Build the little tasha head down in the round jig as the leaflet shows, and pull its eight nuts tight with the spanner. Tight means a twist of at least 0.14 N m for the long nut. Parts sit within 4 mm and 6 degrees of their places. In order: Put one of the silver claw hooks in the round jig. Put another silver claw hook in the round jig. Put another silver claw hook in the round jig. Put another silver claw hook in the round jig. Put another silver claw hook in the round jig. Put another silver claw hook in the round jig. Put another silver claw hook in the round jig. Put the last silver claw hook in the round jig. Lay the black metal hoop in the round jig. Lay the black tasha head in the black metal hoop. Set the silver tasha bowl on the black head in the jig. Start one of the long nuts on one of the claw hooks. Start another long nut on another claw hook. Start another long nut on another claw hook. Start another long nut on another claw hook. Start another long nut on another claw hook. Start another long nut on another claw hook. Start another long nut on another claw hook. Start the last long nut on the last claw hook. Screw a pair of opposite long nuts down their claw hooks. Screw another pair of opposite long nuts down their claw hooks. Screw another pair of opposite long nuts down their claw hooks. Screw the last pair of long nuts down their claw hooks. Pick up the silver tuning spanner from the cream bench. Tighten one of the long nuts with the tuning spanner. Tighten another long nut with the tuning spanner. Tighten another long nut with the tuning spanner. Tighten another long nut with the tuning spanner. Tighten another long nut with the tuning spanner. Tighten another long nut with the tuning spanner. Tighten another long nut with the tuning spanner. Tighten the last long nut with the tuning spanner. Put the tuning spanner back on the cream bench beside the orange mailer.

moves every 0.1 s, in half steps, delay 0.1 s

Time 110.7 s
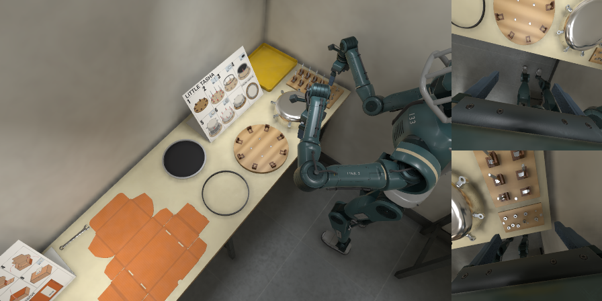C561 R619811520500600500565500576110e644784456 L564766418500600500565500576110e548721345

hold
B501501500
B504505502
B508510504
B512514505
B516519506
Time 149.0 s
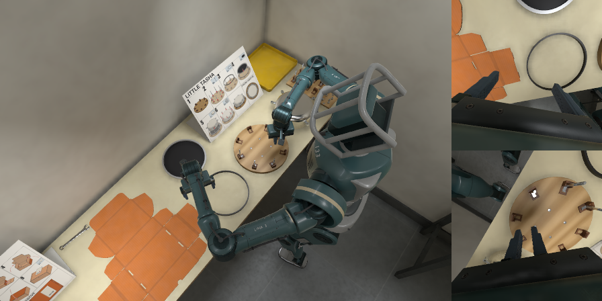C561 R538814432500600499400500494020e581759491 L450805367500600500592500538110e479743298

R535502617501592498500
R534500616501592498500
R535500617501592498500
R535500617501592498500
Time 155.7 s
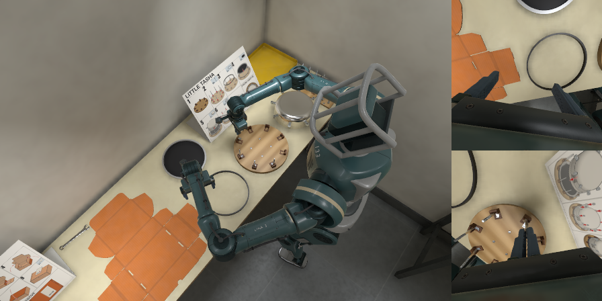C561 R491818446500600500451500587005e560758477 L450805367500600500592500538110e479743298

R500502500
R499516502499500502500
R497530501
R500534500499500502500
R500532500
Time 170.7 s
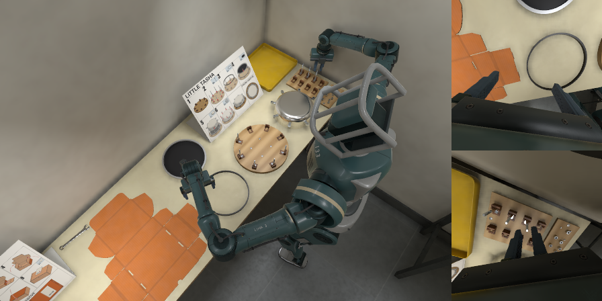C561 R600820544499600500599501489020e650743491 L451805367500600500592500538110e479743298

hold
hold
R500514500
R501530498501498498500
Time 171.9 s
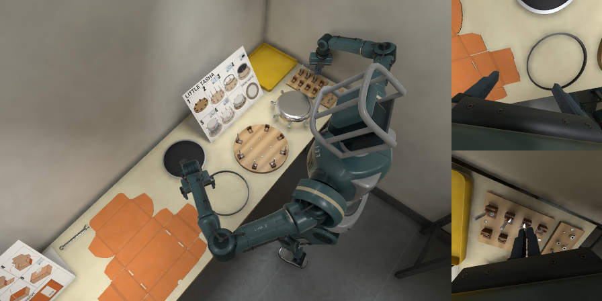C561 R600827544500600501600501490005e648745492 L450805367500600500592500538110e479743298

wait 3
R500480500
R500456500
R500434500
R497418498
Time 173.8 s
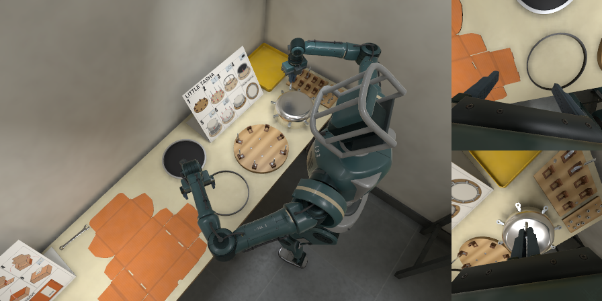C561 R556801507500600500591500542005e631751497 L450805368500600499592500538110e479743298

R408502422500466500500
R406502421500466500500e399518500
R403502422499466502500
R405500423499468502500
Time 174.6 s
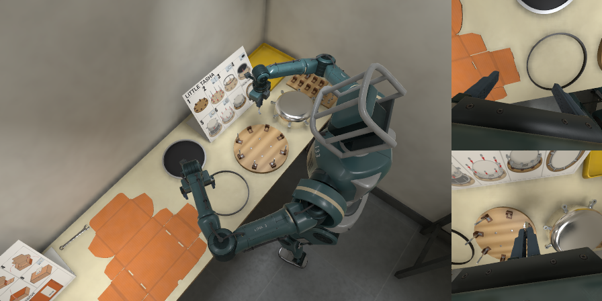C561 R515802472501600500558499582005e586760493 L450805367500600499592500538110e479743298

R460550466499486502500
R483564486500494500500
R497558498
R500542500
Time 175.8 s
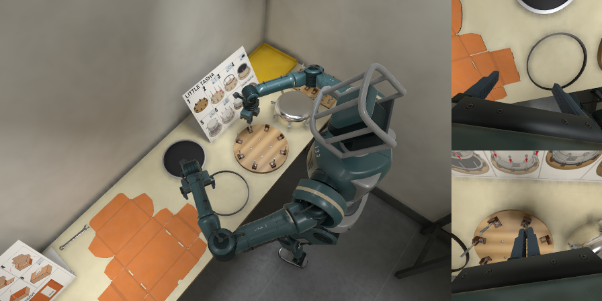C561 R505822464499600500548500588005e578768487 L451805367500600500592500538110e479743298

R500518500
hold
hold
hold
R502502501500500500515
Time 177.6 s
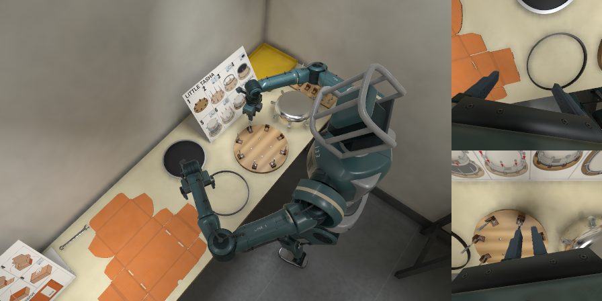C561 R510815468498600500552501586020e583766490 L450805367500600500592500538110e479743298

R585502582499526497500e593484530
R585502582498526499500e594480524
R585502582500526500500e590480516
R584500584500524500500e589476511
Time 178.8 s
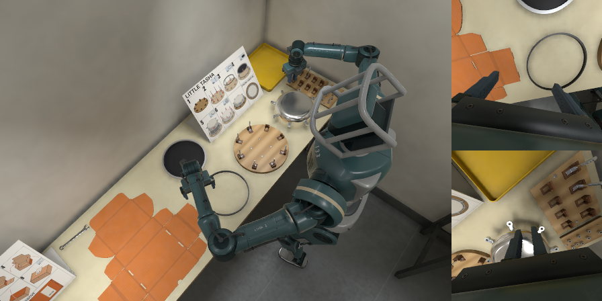C561 R564815524499600500591501542020e635752496 L451805367500600500592500538110e479743298

R584500584501524498500
R579502581501524498500
R571508571500522500500
R558514557500518500500
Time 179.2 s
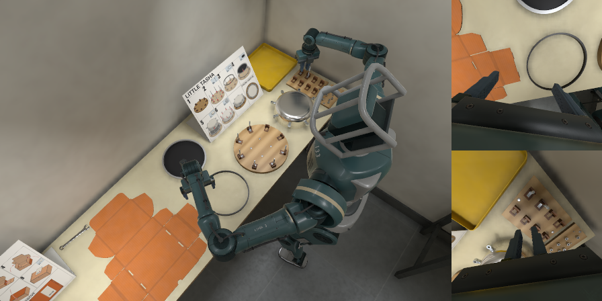C561 R582815543499600500597501525020e640749495 L451805367500600500592500538110e479743298

R538522537501512498500
R515526517
R504516505
R502504501
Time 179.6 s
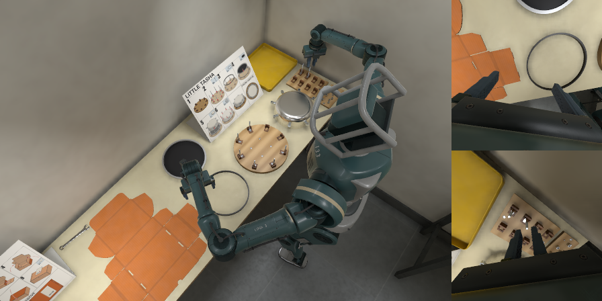C561 R591820551500600500599500515020e640751495 L451805367500600500592500538110e479743298

R500500500502500501500
hold
hold
R500516500
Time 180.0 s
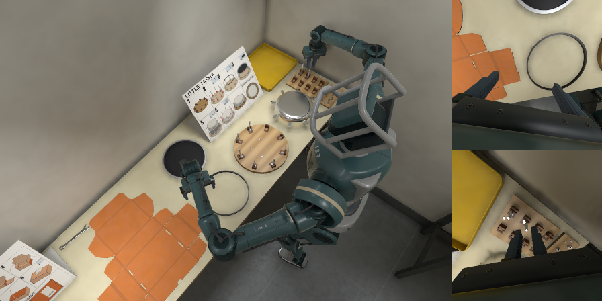C561 R591820552499600501599501515020e640751495 L451805367500600500592500538110e479743298

R500530500
R500534500
R500528500498500499500
R500516500
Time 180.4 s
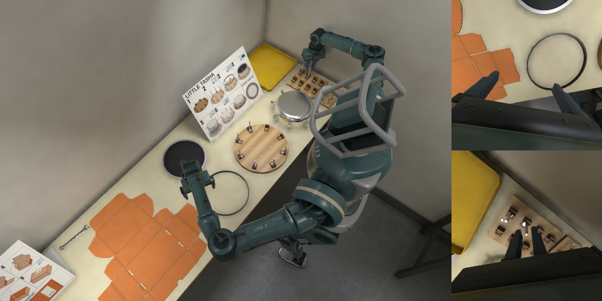C561 R591825552499600501599501515020e639752495 L450805367500600500592500538110e479743298

R500504500500500500480
hold
hold
hold
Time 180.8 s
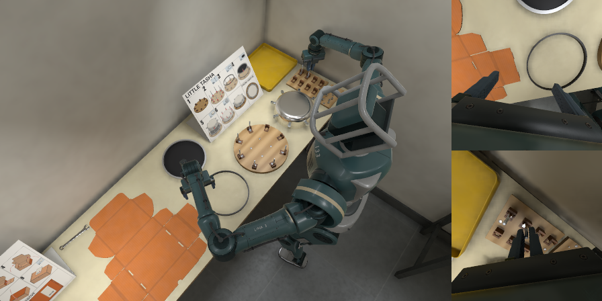C561 R591827552500600500599500515006e638753495 L451805367500600500592500538110e479743298

hold
hold
R500480500
R500456500
R500434500
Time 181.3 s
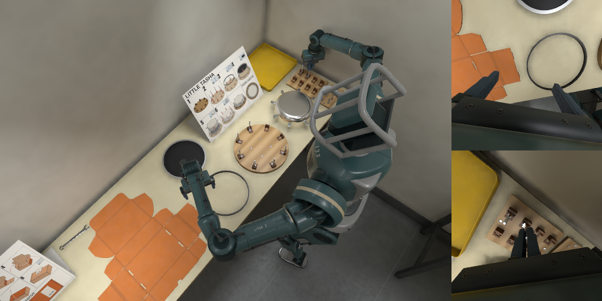C561 R591826552500600500599500515005e639753495 L450805368500600500592500538110e479743298

R499418497
R493406486500502500500
R484406466499504502500
R469442431498508499500
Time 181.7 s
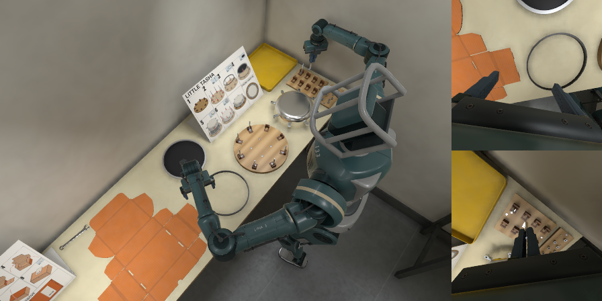C561 R591808550499600501599501515005e642748494 L450805368500600499592500538110e479743298

R455482401498512499500
R449502389498512499500
R448504386499512502500
R446504385499512502500
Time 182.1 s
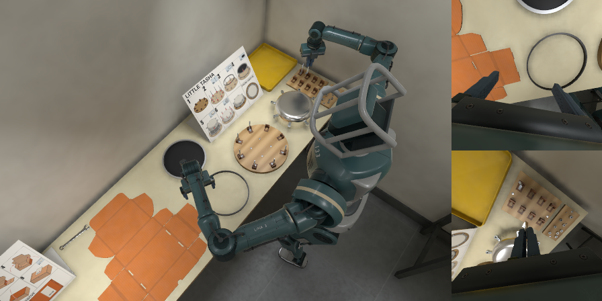C561 R582800531500600501600500507005e647744492 L450805367500600500592500538110e479743298

R448504386497514501500
R446504385497514501500
R446504385499512502500e468516515
R446504385499512502500e457518517
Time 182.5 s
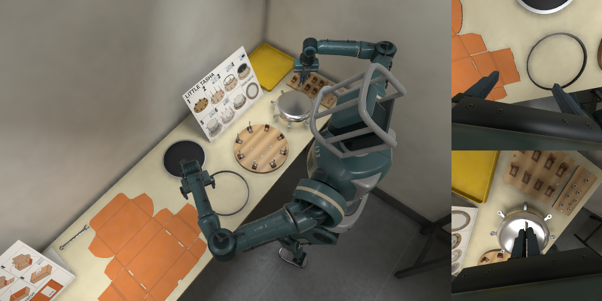C561 R571801506499600501600501497005e646745493 L450805367500600499592500538110e479743298

R447502388497512501500
R449504389498512499500
R447502388500512500500
R447502388499512502500
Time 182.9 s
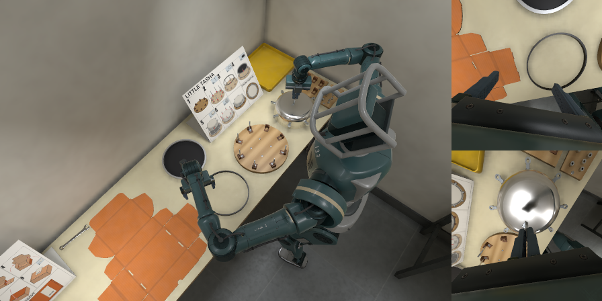C561 R559801481499600500599501488005e633751497 L451805367500600499592500538110e479743298

R449504392499512502500
R454516403500512500500
R464530421500510500500
R479550452497506501500
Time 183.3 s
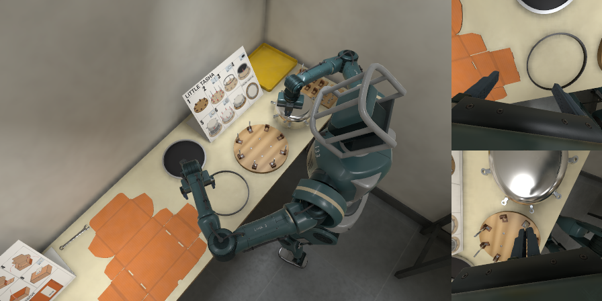C561 R548803457499600501598501479005e611761498 L450805367500600499592500538110e479743298

R490564479
R498558496
R500542500
R500522500
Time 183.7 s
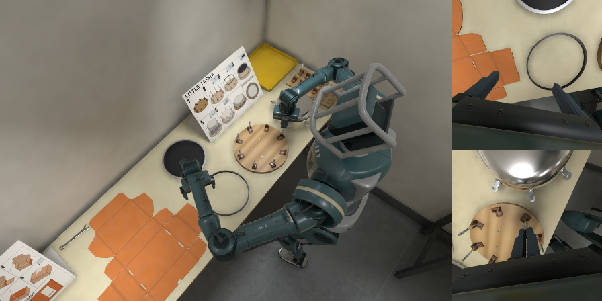C561 R545815450499600499597501477005e606768495 L451805368500600500592500538110e479743298

hold
hold
hold
R501514503e501500498
R501530503501498498500e501504498
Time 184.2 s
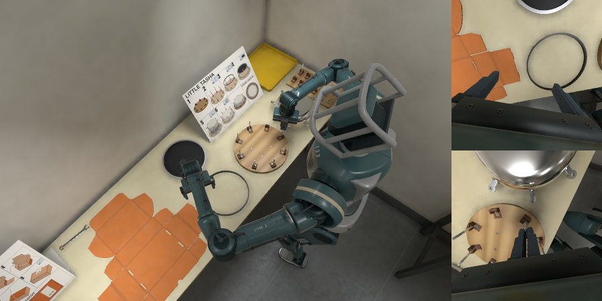C561 R545818450499600499597501477005e607769495 L450805367500600500592500538110e479743298

R500536500e501506498
R500532500e501510496
R500520500
hold
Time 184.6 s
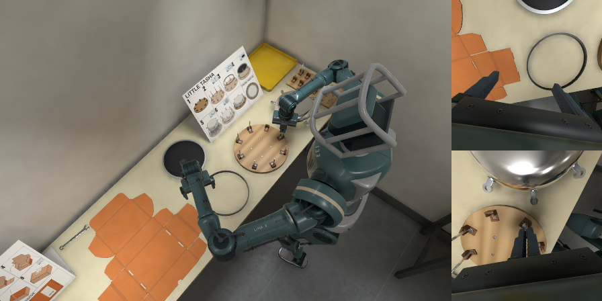C561 R545825451500600500597500478005e607770494 L450805367500600500592500538110e479743298

hold
hold
R500500500500500500515
hold
hold
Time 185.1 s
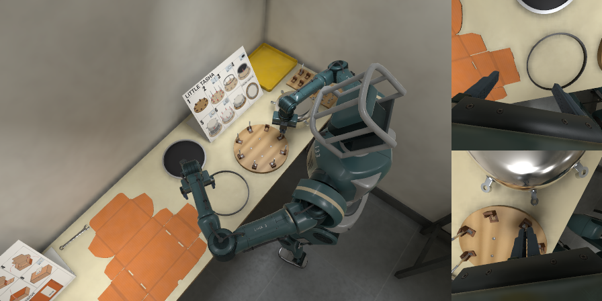C561 R545825451500600500597500478008e607771494 L450805367500600500592500538110e479743298

hold
hold
hold
R500476500
R502454504
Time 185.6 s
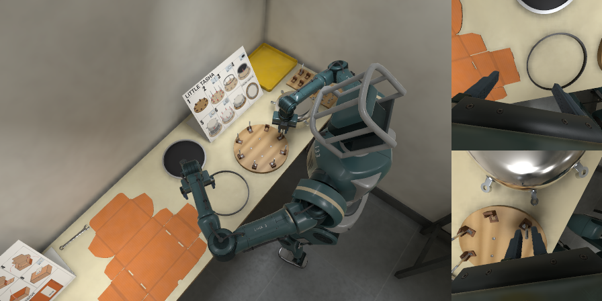C561 R545825451500600500597500478020e607771494 L450805367500600500592500538110e479743298

R512450529500504500500
R521456559500508500500
R531474588500512500500
R538492606500514500500
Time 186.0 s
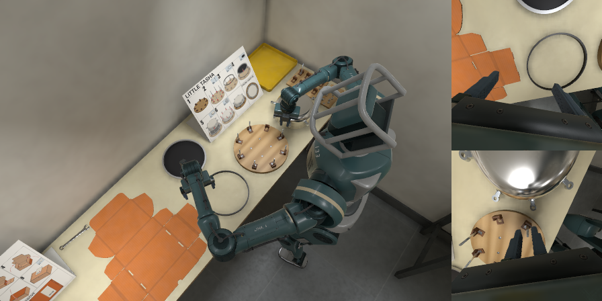C561 R548815457499600500597501475020e612765497 L450805367500600500592500538110e479743298

R540502613500516500500
R541502616500516500500
R541502616500516500500
R541500616500516500500
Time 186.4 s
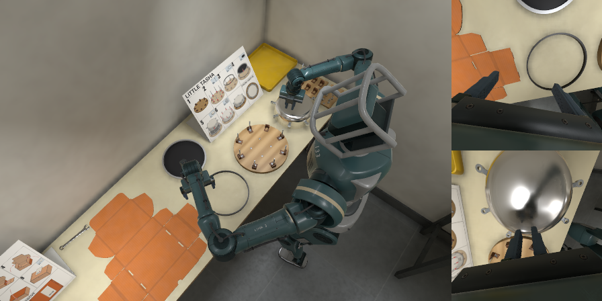C561 R556815482499600500593501464020e631756497 L451805367500600500592500538110e479743298

R539500615500516500500
R541502616500516500500
R541502616502516501500
R540500613503516499500
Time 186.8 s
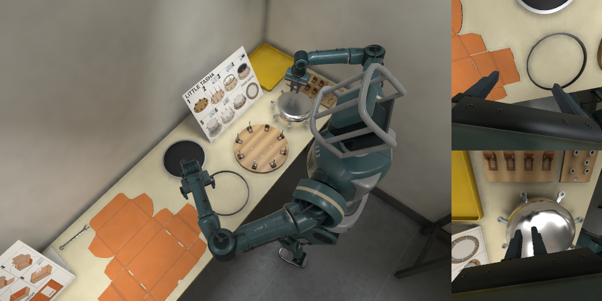C561 R565815508499600499588500452020e639751495 L450805367500600500592500538110e479743298

R541500616501516498500
R539500615500516500500
R538500614502516501500e475504510
R539502612503516499500
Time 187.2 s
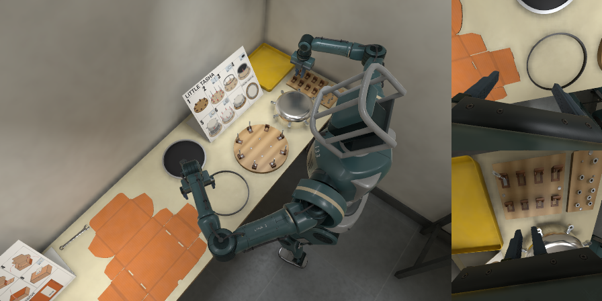C561 R574815534499600499581500442020e639751495 L450805367500600500592500538110e479743298

R535506600503514499500
R529514584500510500500
R515522553500506500500
R505526525
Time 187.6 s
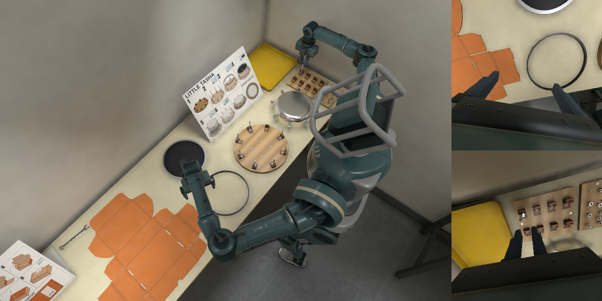C561 R582816556499600499575500434020e630754497 L451805367500600500592500538110e479743298

R501518510503502499500
R499506502
hold
hold
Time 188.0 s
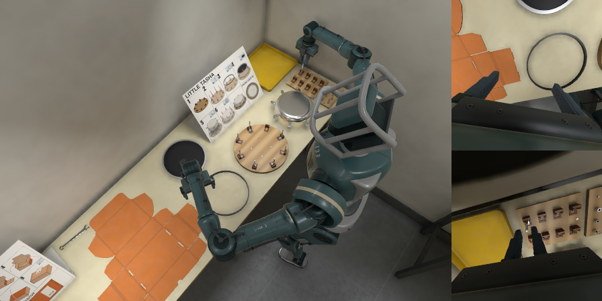C561 R583820559499600500574501432020e626755498 L450805367500600500592500538110e479743298

R500516500501498498500
R498530499
R498532499
R498526499
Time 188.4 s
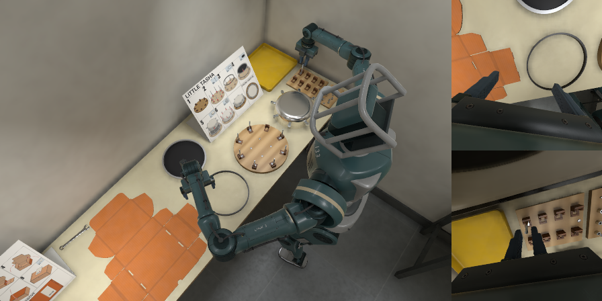C561 R583824559500600500574500433020e626757498 L450805367500600500592500538110e479743298

R498516499
R500506500500500500480
hold
hold
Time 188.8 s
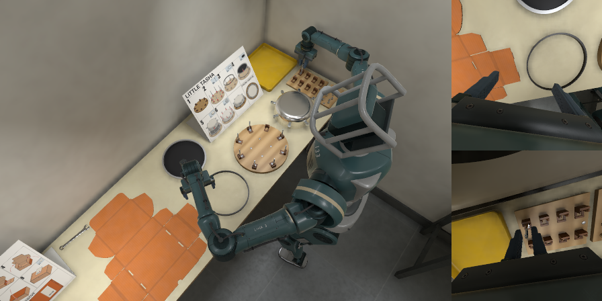C561 R583827559500600500574500433019e625758497 L450805367500600500592500538110e479743298

hold
hold
hold
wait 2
R500478500
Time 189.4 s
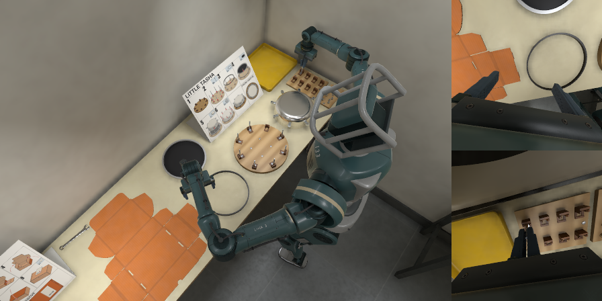C561 R583827559500600500574500433005e625758497 L450805367500600500592500538110e479743298

R500454500
R500436500
R498424496
R493408486500498500500
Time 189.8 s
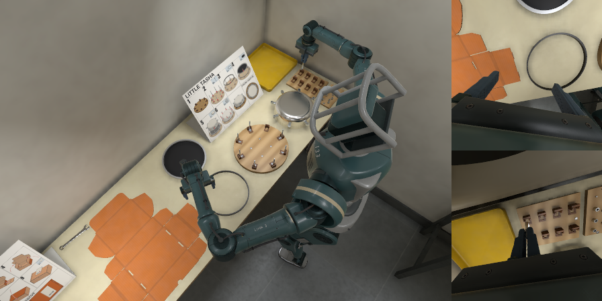C561 R583816559500600501574501433005e627755498 L451805367500600500592500538110e479743298

R484406470500496500500
R465440441498492499500e525478495
R446480411498490499500e526488493
R439500397498488499500e518498495
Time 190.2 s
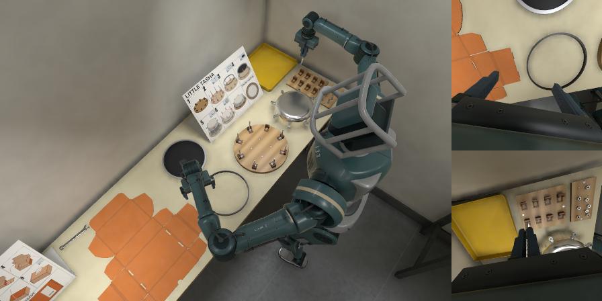C561 R577800549500600501577501436005e632749497 L451805367500600500592500538110e479743298

R438504394498488499500e509500497
R436504393497488501500
R435504392497486501500
R438504394499486502500
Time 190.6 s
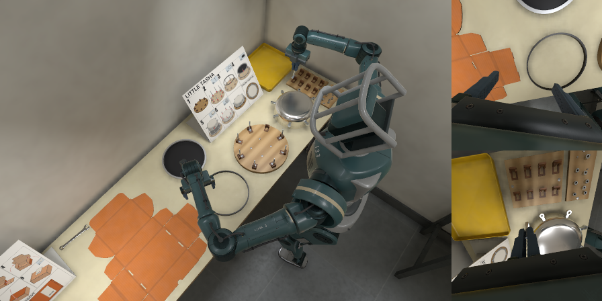C561 R563800526500600501583501444005e634749497 L451805367500600500592500538110e479743298

R436504393499488502500
R435504395498488499500
R437504396498488499500
R437502396499488502500e439516505
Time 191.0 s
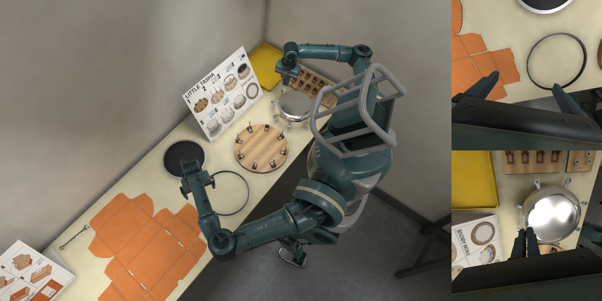C561 R549801502500600501588500452005e626753498 L451805367500600499592500538110e479743298

R437502396499486502500
R439502397500486500500
R440506398500488500500
R448516413499490502500
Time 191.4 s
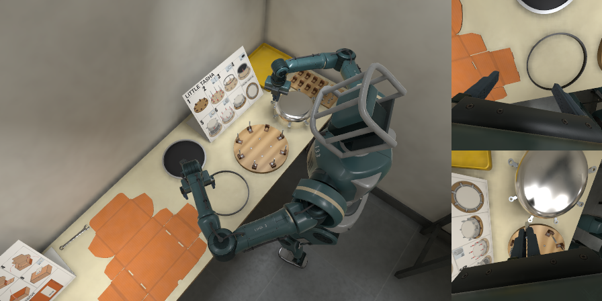C561 R536801479500600501592501461005e610757498 L450805367500600499592500538110e479743298

R458532429497492501500
R475554457
R489564483500498500500e493522493
R498556496
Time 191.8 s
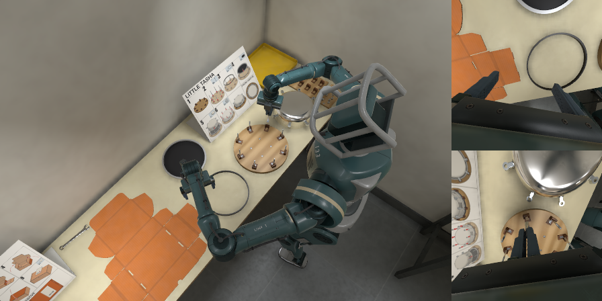C561 R528811466500600500594500465005e598764495 L450805367500600500592500538110e479743298

R500540500
R500520500
hold
hold
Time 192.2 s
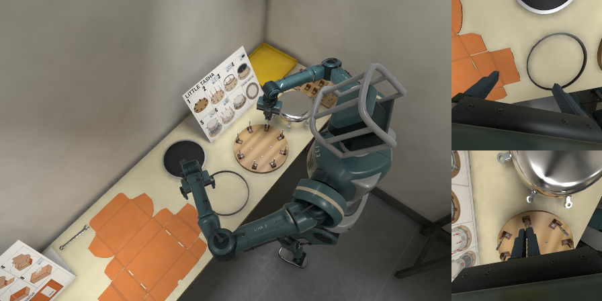C561 R528818465500600500594500466005e598767495 L451805367500600500592500538110e479743298

R501510503
R501520503499498502500
R501526503
R500526500
